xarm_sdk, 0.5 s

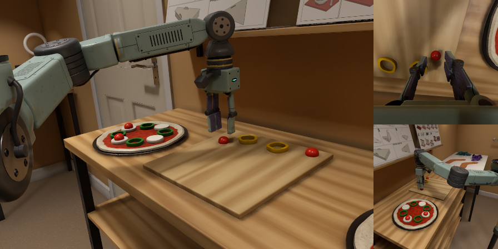R 703 281 60, 0 0 -100, -40 92 0, 40. Base. Camera 344 -388 300, 35 89 -29, 92 -38 -8
arm.set_servo_cartesian([703.0, 280.6, 60.3, 179.9, 0.0, -156.7])
arm.set_gripper_position(285)
base.move(0.0, 0.0, 0.0)

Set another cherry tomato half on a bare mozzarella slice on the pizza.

arm.set_servo_cartesian([705.2, 282.7, 31.1, 180.0, 0.0, -156.7])
arm.set_gripper_position(179)
base.move(-0.1, 0.0, 0.0)
